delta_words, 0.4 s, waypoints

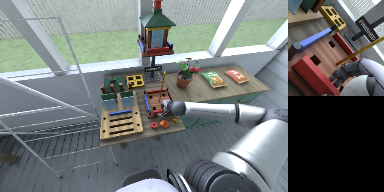R 128 586 358, -2 100 2, -18 -3 98, 22, tips 12 22 105, 20 57 105, 5 57 105, -8 34 54. Base. Head -15 51. Camera 1440, 0 78 63, 100 0 0

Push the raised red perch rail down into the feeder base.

R up 37 ccw 2 open 24t500488500i500511500m500511501r500500501 B500500500
